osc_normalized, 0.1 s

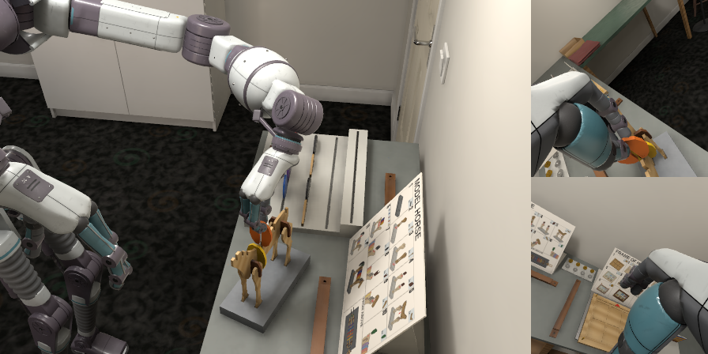R 600 -479 533, 0 0 -100, 100 0 0, 119, tips 21 -14 152, 30 130 154, 6 130 155. L 730 -54 242, 0 -6 -100, 24 97 -5, 0, tips 21 -48 153, 33 -69 154, 10 -68 155. Base. Camera 1032 -919 1152, -24 72 -65, 95 30 -2

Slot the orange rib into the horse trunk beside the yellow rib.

[0.000, 0.000, 0.000, 0.000, 0.000, 0.000, -1.00, 0.000, 0.000, 0.000, 0.000, 0.000, 0.000, 0.000, 0.000, 0.000, 0.000, -0.002, -0.018, 0.000, 0.000, 0.000, 1.00, -0.005, 0.007, 0.004, 0.000, 0.000, 0.000, 0.001, 0.006, 0.001, 0.000, 0.000, 0.000]
